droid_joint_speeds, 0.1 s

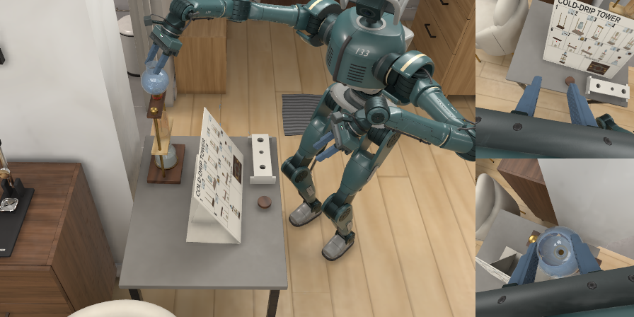R joints 103 31 -74 49 -109 80 19, 706 -313 491, 59 -3 -81, -4 -100 1, 47. L joints 98 73 -77 118 -86 67 12, 477 249 423, 53 -37 -77, -57 -82 0, 39. Torso joints 418. Base. Camera 1264 866 1450, -41 -53 -74, -80 60 2

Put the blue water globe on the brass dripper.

[0.06, -0.04, 0.01, -0.06, 0.01, 0.04, -0.03, 0.66, 0.00, 0.01, 0.00, 0.01, 0.00, 0.00, 0.00, 0.65, 0.001, 0.000, 0.000, 0.00]
